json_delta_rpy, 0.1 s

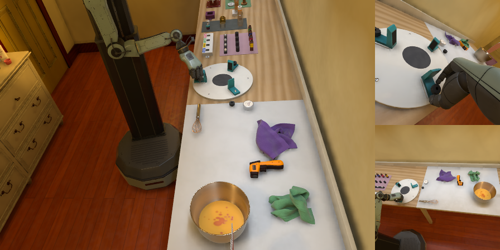R 161 430 33, 0 0 -100, 88 47 0, 22, tips 19 28 149, 20 85 150, 8 53 89, -14 48 79. Base. Camera 1621 335 1074, -72 -1 -70, 12 98 -14

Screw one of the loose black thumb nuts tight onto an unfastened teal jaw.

{"arm": {"position": {"x": 0.0, "y": 0.0, "z": 0.7}}}
